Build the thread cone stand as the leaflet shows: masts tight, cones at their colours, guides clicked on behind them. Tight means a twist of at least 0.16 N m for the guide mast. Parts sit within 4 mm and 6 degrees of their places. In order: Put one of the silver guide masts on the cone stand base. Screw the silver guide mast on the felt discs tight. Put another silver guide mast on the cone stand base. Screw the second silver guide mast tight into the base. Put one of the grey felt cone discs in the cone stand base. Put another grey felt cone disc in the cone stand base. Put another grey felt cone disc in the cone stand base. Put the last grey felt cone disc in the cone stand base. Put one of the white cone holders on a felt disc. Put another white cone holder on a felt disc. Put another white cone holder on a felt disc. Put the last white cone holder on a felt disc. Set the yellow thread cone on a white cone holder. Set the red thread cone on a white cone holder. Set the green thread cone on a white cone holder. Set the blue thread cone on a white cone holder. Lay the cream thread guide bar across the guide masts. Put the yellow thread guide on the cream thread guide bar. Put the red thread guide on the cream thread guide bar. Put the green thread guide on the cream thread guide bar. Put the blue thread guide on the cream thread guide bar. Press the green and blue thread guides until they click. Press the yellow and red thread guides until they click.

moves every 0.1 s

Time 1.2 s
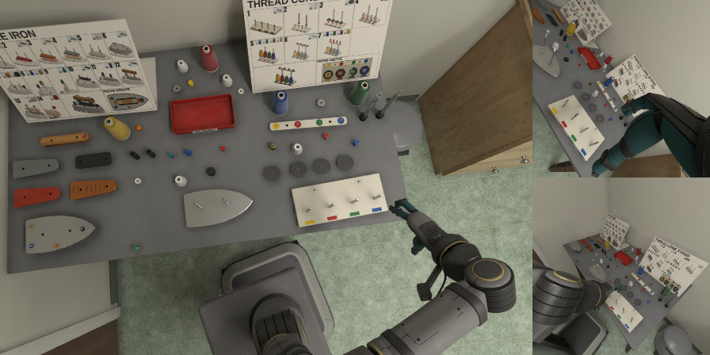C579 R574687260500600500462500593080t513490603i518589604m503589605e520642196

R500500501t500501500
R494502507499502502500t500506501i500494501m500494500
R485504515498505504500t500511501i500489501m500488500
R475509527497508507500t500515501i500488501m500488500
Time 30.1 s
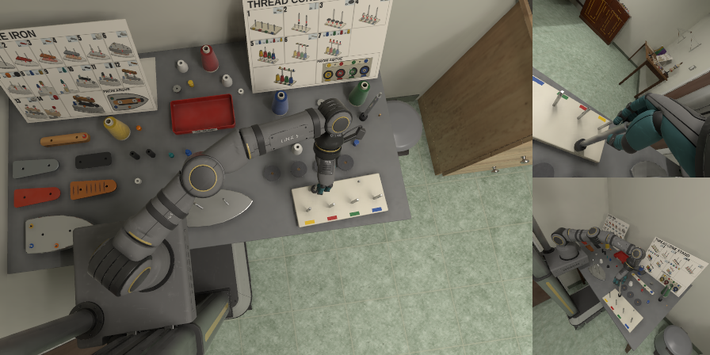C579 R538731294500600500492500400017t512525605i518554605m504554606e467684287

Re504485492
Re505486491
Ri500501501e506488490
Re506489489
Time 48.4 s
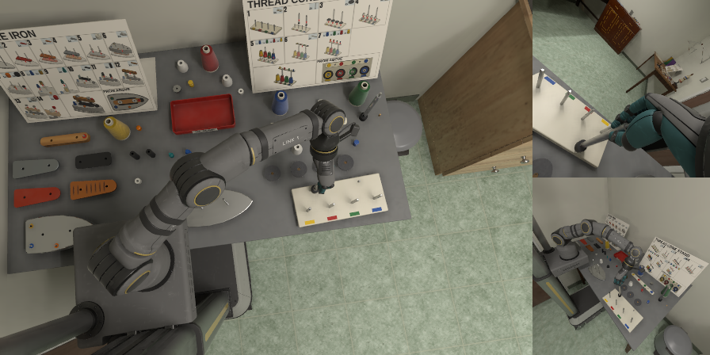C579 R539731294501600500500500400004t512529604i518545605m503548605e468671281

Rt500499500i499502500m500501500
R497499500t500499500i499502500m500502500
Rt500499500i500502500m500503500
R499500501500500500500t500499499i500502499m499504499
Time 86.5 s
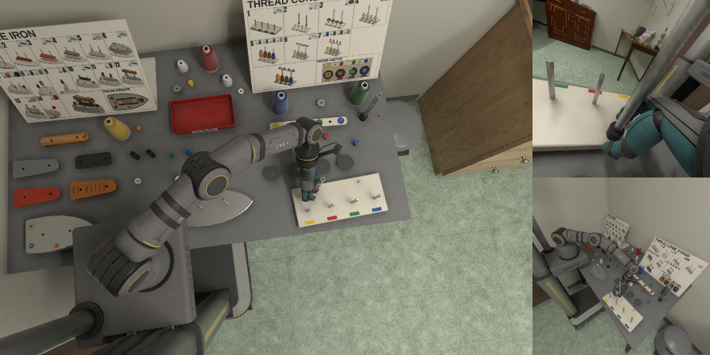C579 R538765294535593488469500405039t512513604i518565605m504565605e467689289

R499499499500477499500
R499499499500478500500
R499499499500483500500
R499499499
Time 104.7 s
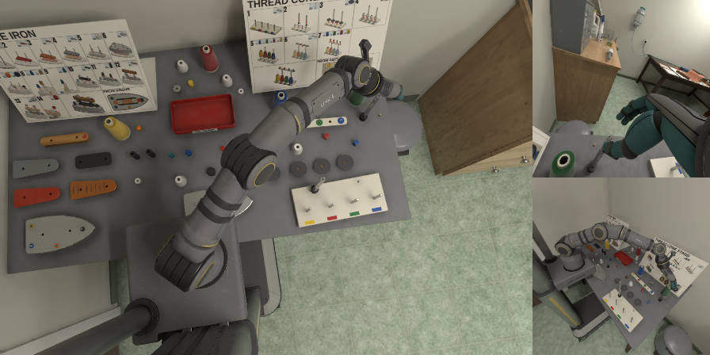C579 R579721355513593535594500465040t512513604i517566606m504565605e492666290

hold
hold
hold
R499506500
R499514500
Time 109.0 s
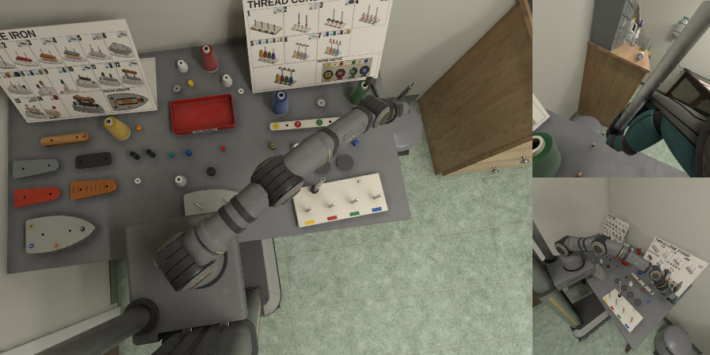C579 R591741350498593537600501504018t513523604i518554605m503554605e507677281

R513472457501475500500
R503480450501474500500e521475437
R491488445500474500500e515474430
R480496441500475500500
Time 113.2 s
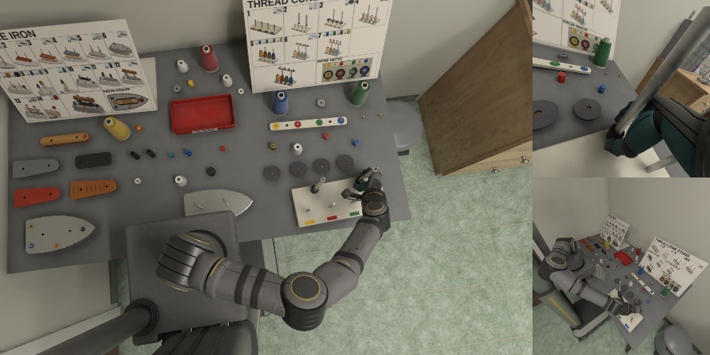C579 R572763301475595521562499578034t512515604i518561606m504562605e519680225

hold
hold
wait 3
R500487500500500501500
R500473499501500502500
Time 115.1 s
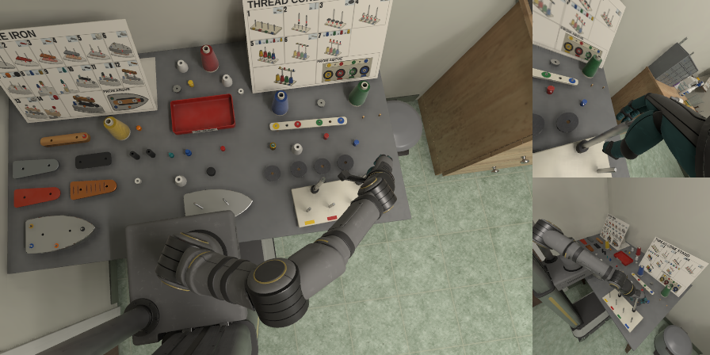C579 R572731301498600502562500578039t512513604i518565605m504565605e505650233

hold
hold
hold
R499500501
Re497496508
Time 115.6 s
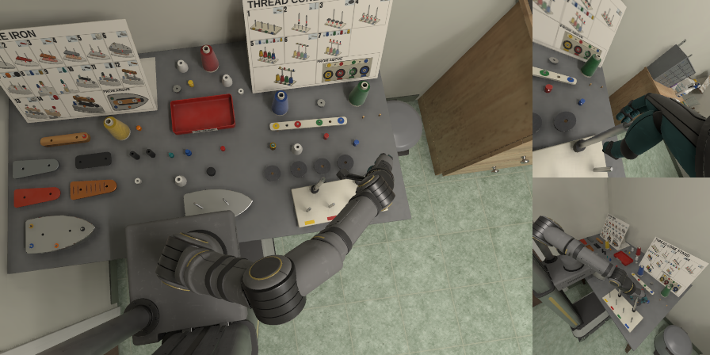C579 R572731301500600500562500578039t512513604i518565605m504565605e504649233

Re494492515
Re492489521
Re492489522
Re491490523
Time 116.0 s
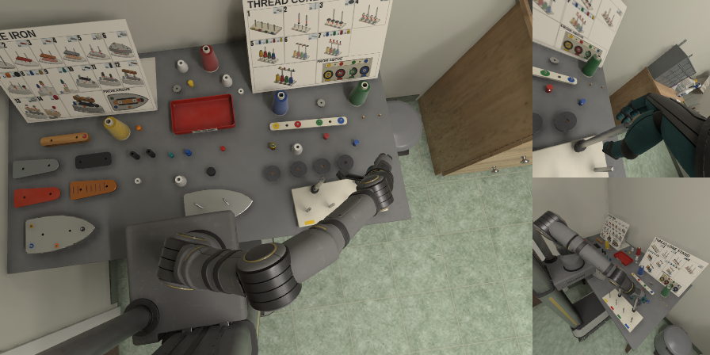C579 R572731301500600500562500579039t512513604i518565605m504565605e502646239

Re491492523
Re491493524
Re491494524
Re491495525
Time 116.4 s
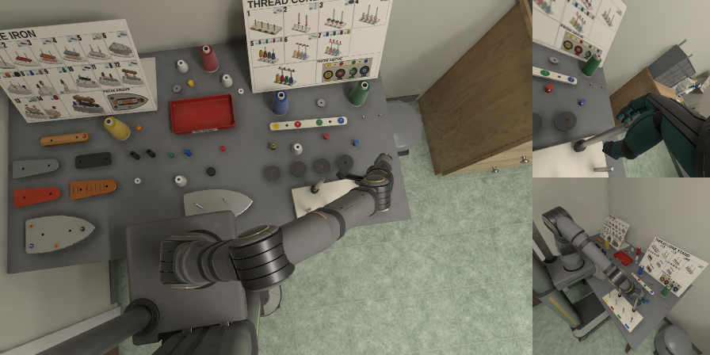C579 R572731301500600500562500579039t512513604i518565605m504565605e499644246

Re492496523
hold
hold
hold
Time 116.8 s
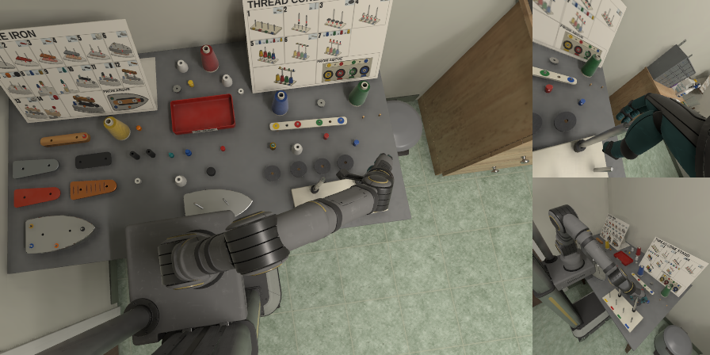C579 R572731301500600501562499579039t512513604i518565605m504565605e497643251

hold
hold
R500500500499481500500t500504500i500496500m500497500
R499500500499461500500t500510500i500491500m500491500
R500500500500445500500t500503500i500498500m500499500
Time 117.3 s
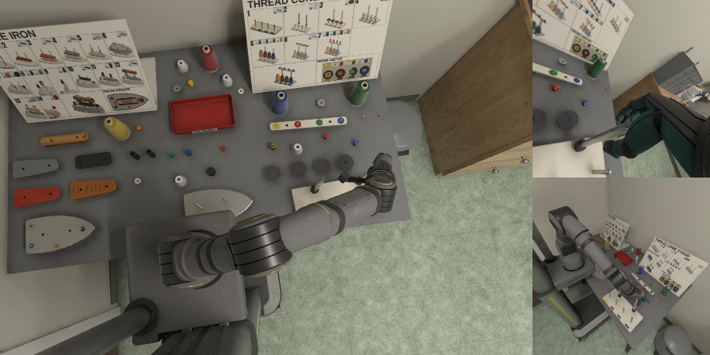C579 R572731301500600499549500587032t512517604i518561606m504562605e500644250

R500500500501439500500t501508499i500495499m500498500
R500500500501437500500t500502500i500496500m500496500
R500500499500437500500t500504500i500495500m500495500
R500500499500438500500t500503500m500495500
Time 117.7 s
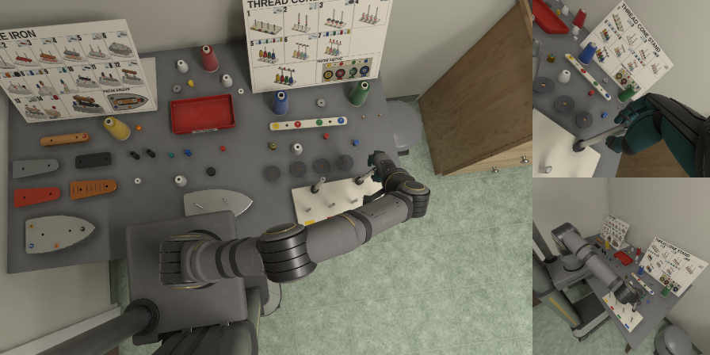C579 R572730301501600500483500598022t513522604i518556605m504558605e511657248

R500500499500442500500t500504499i500497499m500499499
R499500499500457501500t500500501i500498500m500498500
Rt500503500i500496500m500495500
Rm500496500
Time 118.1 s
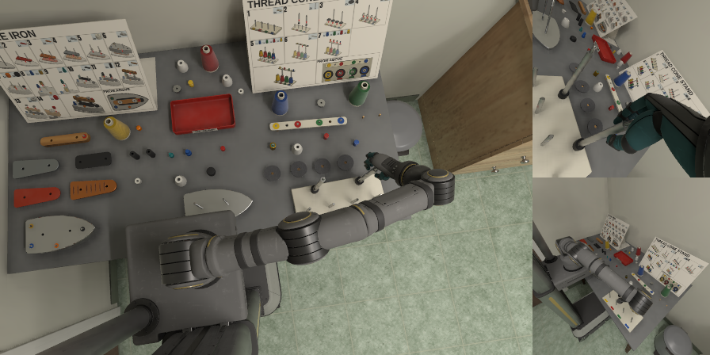C579 R572731301500600501435500576017t513524605i518553605m504554605e519674255

R498500500499498500500t500505500i500495500m500495500
R499500500499501500500t500504500i500496500m500496500
R499500500500503500500t500504500m500496500
R500500501500518500500t500505498i500497498m500500499
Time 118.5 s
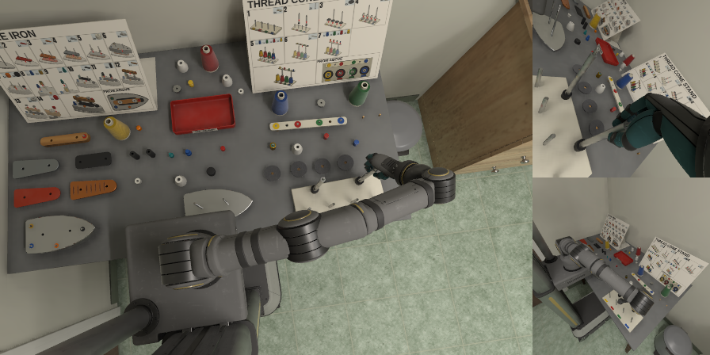C579 R572731301500600500435500576008t513528605i518550606m504549605e519675255

R500500501500536500500t501509497i500494498m500499499
R499499502500553500500t501509497i500493498
R499499502500565500500t501510496i499493497
R499499502500572500500t502512496i499492497m500497499
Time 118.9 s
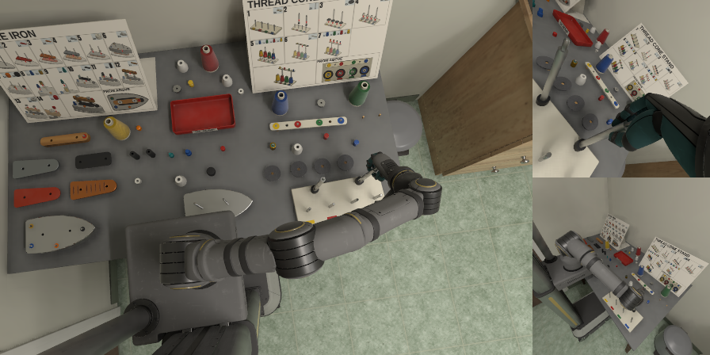C579 R572731301500600500476500597006t512529604i518548605m504548604e513659248

R499499501500576500500t503514495i499491497m500497499
R499499501500575500500t504517494i499491497m500497499
R499499501500570499500t505518493i499490496m500497499
R500500501499565499500
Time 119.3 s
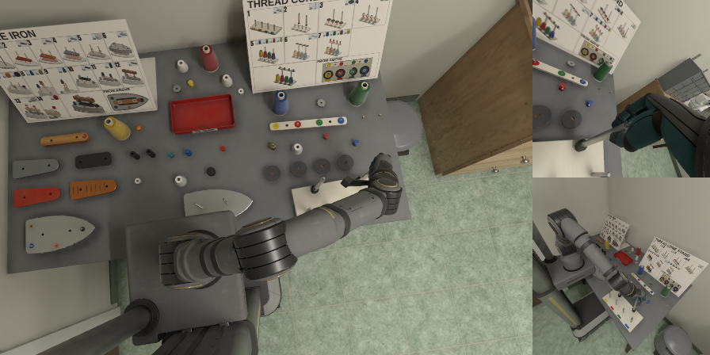C579 R572731301499600500555501583005t510530604i518547605m503547604e499644251

R500500501500561499500t506517494
R501500501500558499500t506516494e460498564
R501500501500557499500e460510570
R501500501499559499500t506514495i498490496
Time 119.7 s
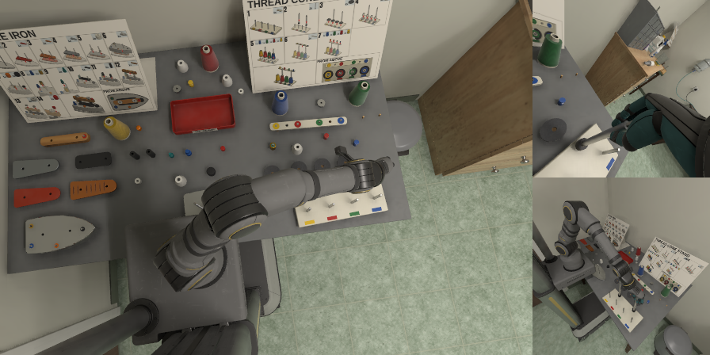C579 R572731301498600501595502532004t511531603i519548605m503547604e487641268

R502499501498563499500
R502498502497568498500t505513496
R502497502497572498500t505513496i499490496m500498499
R502497502497575498500
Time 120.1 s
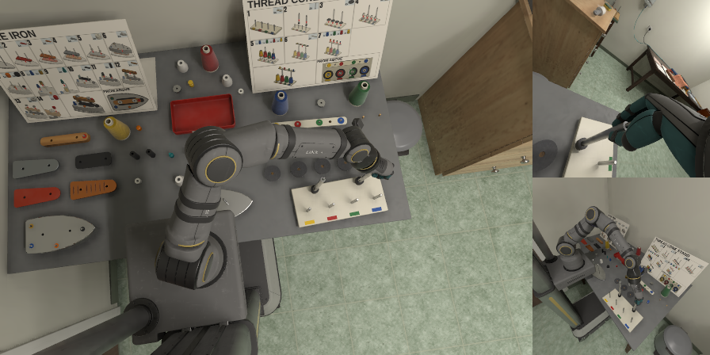C579 R572731301498600502592503461005t513529604i518548605m503546604e477656291

R501498501497576498500i499491497
R500499501497573499500t504514495i499493497m500500499
R500499501498568500500t505513496
R500500501498557500500t503508498i500496499m500499500
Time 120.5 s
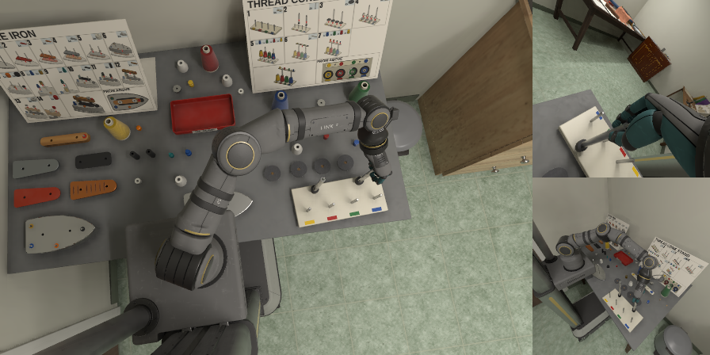C579 R573731301501600502535501406005t513530604i517547605m503548604e488674297

R498500499498537501500t499500500i500499500m500498500
Rt497496500i500502500m500498499
Rt497496500i500503500m500499499
Rt498497500i500504500m500501499
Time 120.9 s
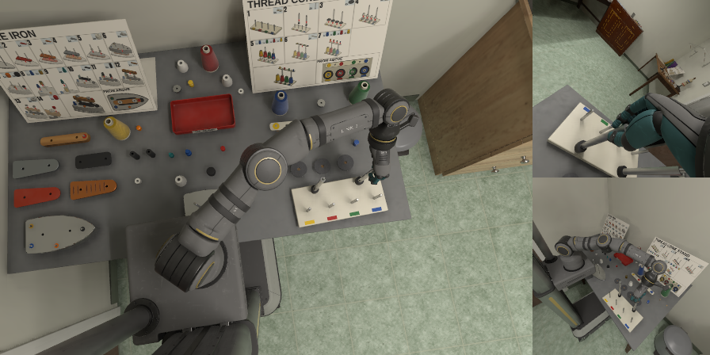C579 R573731301501600500504500400008t514527604i517547604m503548604e499682292

Rt498497500i500504501m500502500
R499500501t499496500i500504500m500503500
Rt500498500i500503500m500503500
Ri500503500m501503500
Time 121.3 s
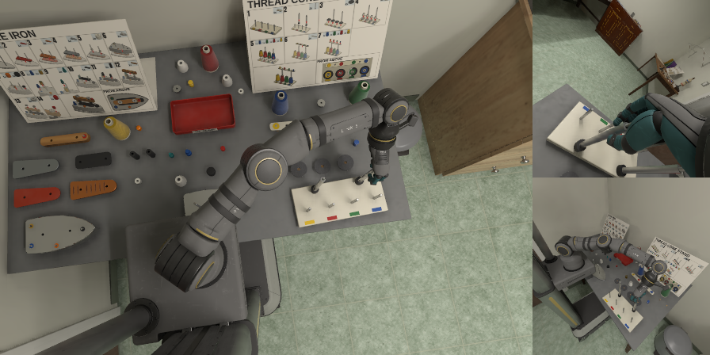C579 R572731301500600500504500400014t512524604i517552605m503551604e499682292

Rm501503501
Re502496498
Re503492495
Re505489493
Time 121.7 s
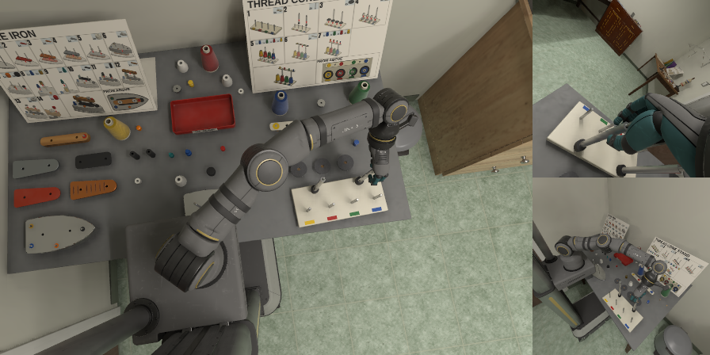C579 R572731301500600500503500400017t512524604i517554605m504554605e499681291

Re505488491
Re506488491
Re507489490
Re507490489
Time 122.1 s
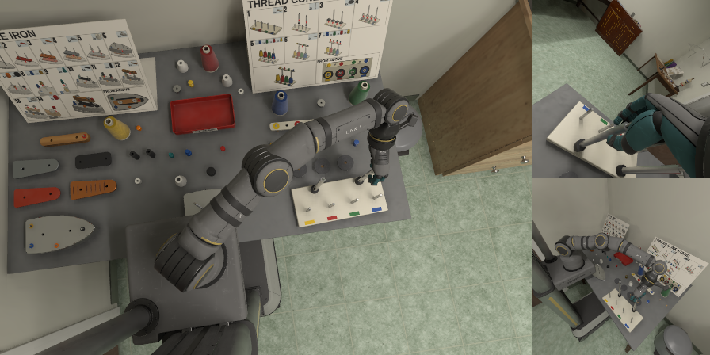C579 R572731301500600500503500400017t512524604i517554605m504554605e501677288

hold
hold
hold
hold
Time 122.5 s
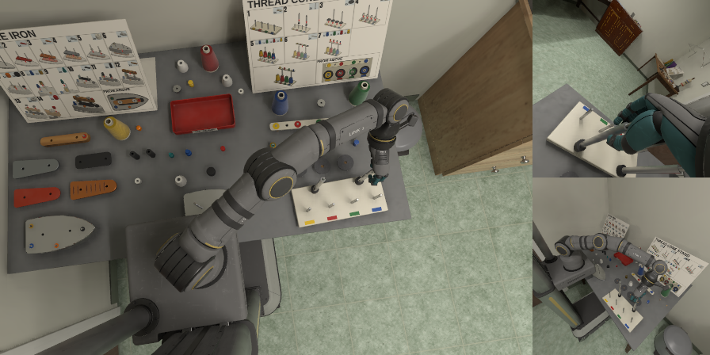C579 R572731301500600500504500400017t512524604i517554605m504554605e502676286

hold
R500499500500482500500e485473501
R499499500500463500500
R498499500500446500500
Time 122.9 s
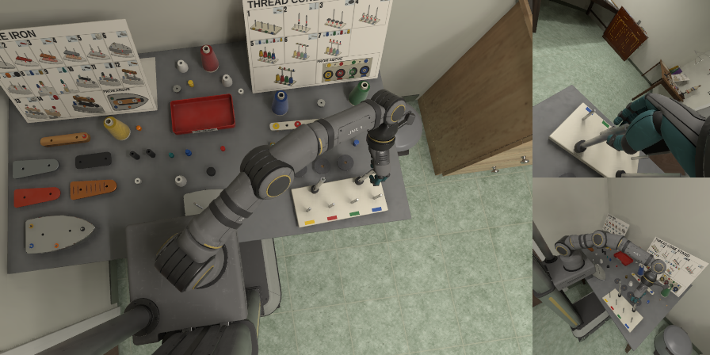C579 R573731301500600500518500402017t512524604i517554605m504554605e499670286

R497499500500435500500
R497500501500428500500
R497500501500424500500
R496500501500423500500
